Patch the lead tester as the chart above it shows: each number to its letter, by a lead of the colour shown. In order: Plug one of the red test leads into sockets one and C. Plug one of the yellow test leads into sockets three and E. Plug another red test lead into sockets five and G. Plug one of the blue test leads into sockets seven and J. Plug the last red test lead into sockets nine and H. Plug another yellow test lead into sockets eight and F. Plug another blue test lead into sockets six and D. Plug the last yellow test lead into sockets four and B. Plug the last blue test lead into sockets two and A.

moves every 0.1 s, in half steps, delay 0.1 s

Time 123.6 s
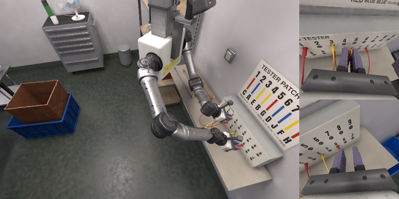C550 R621709327586546478475500403021e513648332 L627702374588547492491500400011e587704456

R389502444500566502500
R382502453500562500500
R389502466500552500500
R416502484500536500500
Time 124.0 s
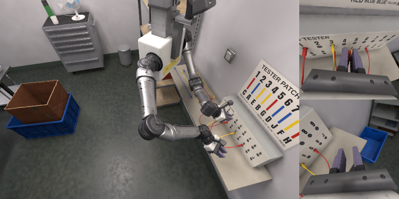C550 R597709316566547441433500426021e498648330 L627702374588547492491500400011e587704456

R449500494498520500500
R479500496
R496502498500502500500
hold
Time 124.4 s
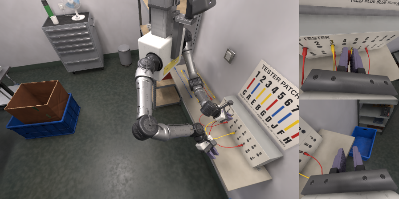C550 R587709315558546433424500435021e490649329 L627702374588547492491500400011e587704456

hold
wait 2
L506500503 B499500499
L513500509500498500500 B498498496
L522500516500496500500 B497496492
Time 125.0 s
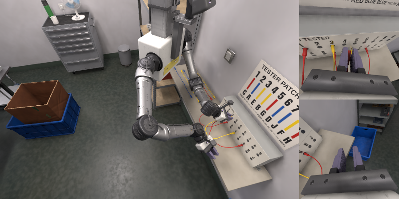C550 R587710315557547433424500435021e490649330 L627702374588547492491500400011e587704456

L530500519500496500500 B495494489
L537500526500494500500 B494493486
L544500533500492500500 B493491483
L551500536500492500500 B492490481
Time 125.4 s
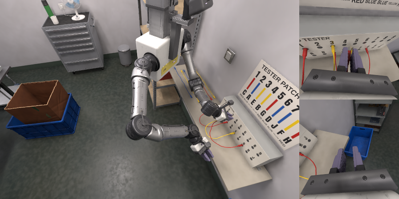C550 R577710311555547431422500438021e483649330 L627702374588547492492500400011e587705456

L555500538500492500500 B491489480
L555502542500492500500 B491488479
L557502544500492500500 B491488478
L555500542500492498500 B492489478
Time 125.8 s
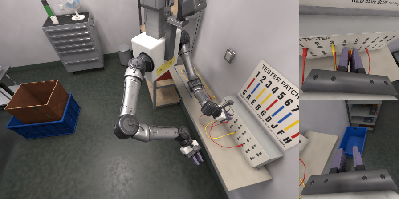C550 R561710306551547427418500443021e468649331 L627702374588547492491500400011e586706455

L555500542502490498500 B493489479
L553498538502492500500 B493489481
L546498533500494500500 B493490483
L538500532500494500500 B495491485
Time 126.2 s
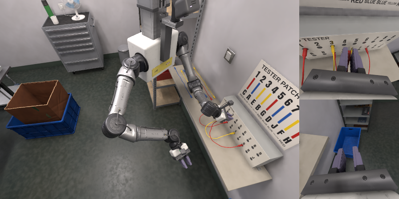C550 R545710302546547424414500448021e453649332 L627702374588547492491500400011e586708455

L531500527500494500500 B496493488
L524498515 B497495491
L513500511500498500500 B499497494
L506500503
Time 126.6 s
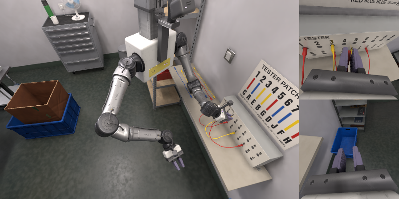C550 R535710300543547423413500451021e444649334 L626702374588547492491500400011e585708454

hold
hold
hold
hold
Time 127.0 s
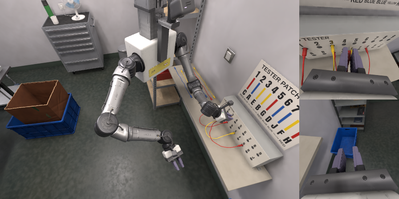C550 R535710300543547423413500451021e443649334 L627702374588547492491500400011e585708454

L510514481500486500500
L520530463500474500500
L527540455500470500500
L529546458498470500500
